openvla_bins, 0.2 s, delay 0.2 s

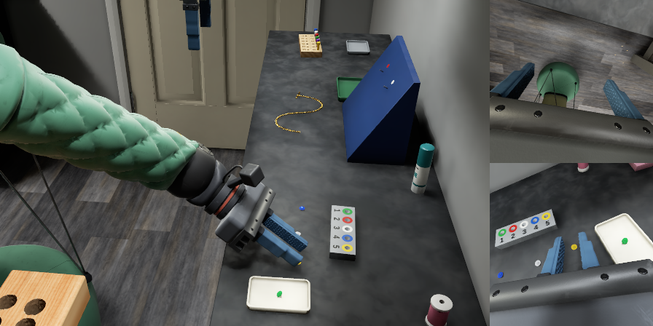R 78 135 814, 79 60 8, -32 53 -79, 24. L -84 -247 986, 0 83 56, -11 56 -82, 110. Camera 590, 0 -83 -56

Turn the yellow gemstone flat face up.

128 130 129 124 125 101 55 128 128 128 128 128 128 255
